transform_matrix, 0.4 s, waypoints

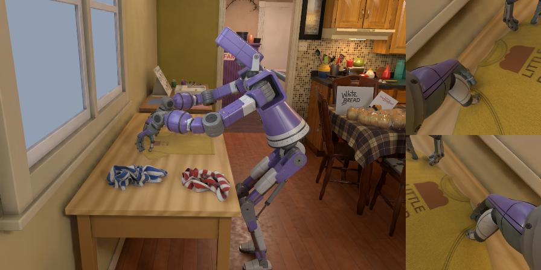R 674 -127 815, 0 0 -100, 90 43 0, 32, tips 15 25 123, 21 71 125, 4 72 125, -12 70 122. L 674 130 815, 0 0 -100, -91 42 -1, 28, tips 15 -27 123, 21 -70 125, 4 -71 125, -12 -70 122. Base. Camera 407 1866 1450, -2 -95 -30, -100 1 2
right matrix: -0.427 0.904 0.003 0.674 0.904 0.427 0.003 -0.127 0.002 0.004 -1.000 0.815; gripper: 0.032; thumb: 0.015 0.025 0.123; index: 0.021 0.071 0.125; middle: 0.004 0.072 0.125; ring: -0.012 0.070 0.122
left matrix: -0.419 -0.908 0.004 0.674 -0.908 0.419 -0.004 0.130 0.002 -0.006 -1.000 0.815; gripper: 0.028; thumb: 0.015 -0.027 0.123; index: 0.021 -0.070 0.125; middle: 0.004 -0.071 0.125; ring: -0.012 -0.070 0.122
base: 0.000 0.000 0.000

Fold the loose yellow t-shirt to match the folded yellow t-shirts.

right matrix: -0.418 0.909 -0.003 0.674 0.909 0.418 0.000 -0.128 0.002 -0.003 -1.000 0.812; gripper: 0.000; thumb: 0.018 0.053 0.116; index: 0.021 0.053 0.121; middle: 0.004 0.061 0.122; ring: -0.012 0.064 0.122
left matrix: -0.417 -0.909 -0.003 0.674 -0.909 0.417 -0.001 0.131 0.002 0.002 -1.000 0.811; gripper: 0.000; thumb: 0.017 -0.045 0.119; index: 0.021 -0.056 0.122; middle: 0.004 -0.062 0.123; ring: -0.012 -0.062 0.122
